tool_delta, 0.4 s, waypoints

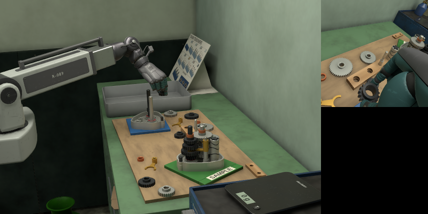R -12 517 1790, 23 95 22, 64 2 -76, 9, tips 16 24 122, 15 64 122, 7 33 70, -8 28 64, -17 31 56. Base. Camera 695, -1 31 95, 100 4 0

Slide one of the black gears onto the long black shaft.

R493440478492500527491t502521494i503481495m500500500r500501499l501500501 B500500500
